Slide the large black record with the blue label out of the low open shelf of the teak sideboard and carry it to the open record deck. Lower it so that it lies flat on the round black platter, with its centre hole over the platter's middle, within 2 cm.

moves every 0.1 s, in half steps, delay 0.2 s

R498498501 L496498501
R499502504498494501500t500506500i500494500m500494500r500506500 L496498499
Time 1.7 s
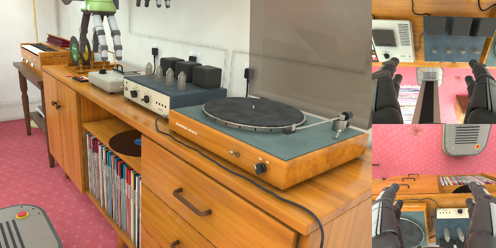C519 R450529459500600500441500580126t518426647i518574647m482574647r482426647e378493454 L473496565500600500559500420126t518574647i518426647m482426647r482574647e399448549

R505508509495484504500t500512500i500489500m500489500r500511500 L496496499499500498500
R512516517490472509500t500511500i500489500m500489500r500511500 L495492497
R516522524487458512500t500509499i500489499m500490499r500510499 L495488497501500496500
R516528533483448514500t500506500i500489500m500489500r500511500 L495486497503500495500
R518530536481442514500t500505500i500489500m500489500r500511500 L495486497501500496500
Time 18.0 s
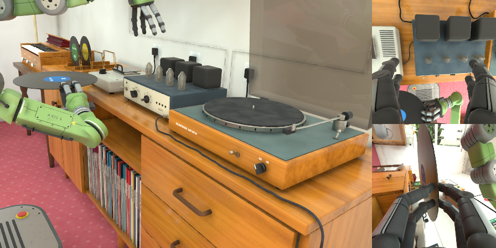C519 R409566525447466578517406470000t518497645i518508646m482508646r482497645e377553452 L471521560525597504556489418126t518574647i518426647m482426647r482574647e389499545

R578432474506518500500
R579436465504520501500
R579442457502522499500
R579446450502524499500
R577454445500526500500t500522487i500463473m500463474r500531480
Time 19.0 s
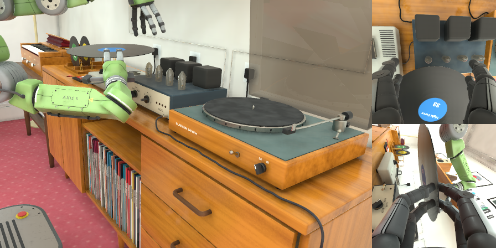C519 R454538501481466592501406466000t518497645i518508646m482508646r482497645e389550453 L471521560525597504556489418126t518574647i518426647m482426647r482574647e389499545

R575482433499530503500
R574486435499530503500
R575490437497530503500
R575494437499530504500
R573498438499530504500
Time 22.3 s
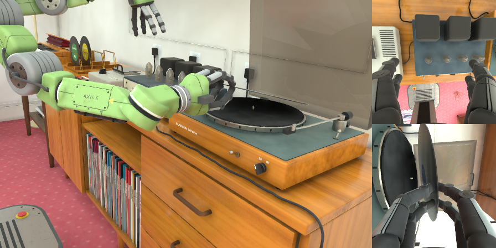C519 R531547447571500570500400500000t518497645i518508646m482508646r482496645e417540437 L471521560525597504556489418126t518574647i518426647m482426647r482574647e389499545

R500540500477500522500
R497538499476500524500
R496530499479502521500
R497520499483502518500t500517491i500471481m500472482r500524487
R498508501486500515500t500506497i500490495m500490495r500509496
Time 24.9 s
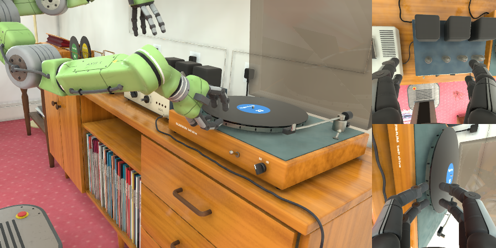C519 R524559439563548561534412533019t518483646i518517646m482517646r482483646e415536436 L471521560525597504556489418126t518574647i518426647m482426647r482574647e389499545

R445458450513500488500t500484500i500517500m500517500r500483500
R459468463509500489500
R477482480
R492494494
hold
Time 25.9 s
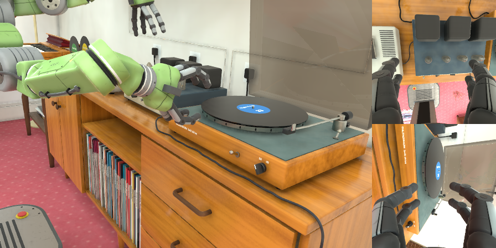C519 R512548427567535566525406524058t518463646i518537646m482537646r482463646e409538433 L471521560525597504556489418126t518574647i518426647m482426647r482574647e389499545

hold
hold
hold
hold
hold
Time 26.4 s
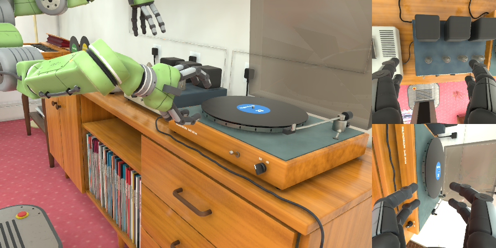C519 R512548427567535566525406524058t518463646i518537646m482537646r482463646e409538433 L471521560525597504556489418126t518574647i518426647m482426647r482574647e389499545

hold
hold
hold
hold
hold
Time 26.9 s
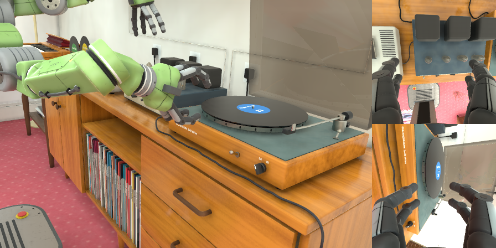C519 R512548427567535566525406524058t518463646i518537646m482537646r482463646e409538433 L471521560525597504556489418126t518574647i518426647m482426647r482574647e389499545

done
